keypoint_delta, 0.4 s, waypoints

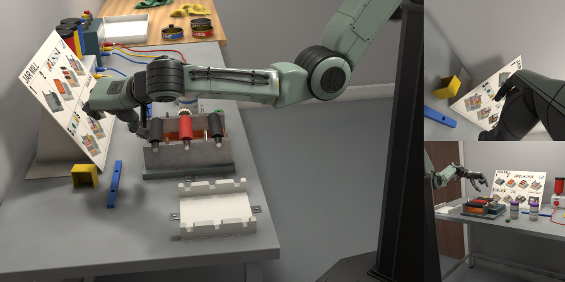R -256 498 1116, -11 76 64, -94 -29 19, 47, tips 20 10 148, 20 98 147, 8 53 89, -13 48 80. Base. Camera 646, -2 45 89, 100 5 0

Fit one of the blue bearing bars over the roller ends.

R511534438456478524496491500t502516480i503485484m500500501r500500500
